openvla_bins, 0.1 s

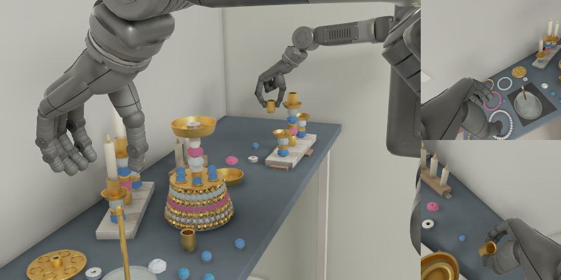R 188 -115 1523, 5 95 32, -95 -6 32, 22, tips 15 28 124, 24 65 125, 7 65 125, -10 42 56, -22 41 51. L -110 18 534, 13 87 48, 91 9 -40, 47, tips 15 -16 124, 21 -78 126, 4 -78 125, -12 -78 122, -27 -80 109. Base. Camera 518, -5 -95 -32

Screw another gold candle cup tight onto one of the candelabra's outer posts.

139 125 127 127 115 123 19 128 128 128 128 128 128 128 128 128 128 128 128 128 128 128 128 128 128 128 128 128 127 128 128 128 128 128 128 128 128 128 128 128 128 128 128 128 128 128 128
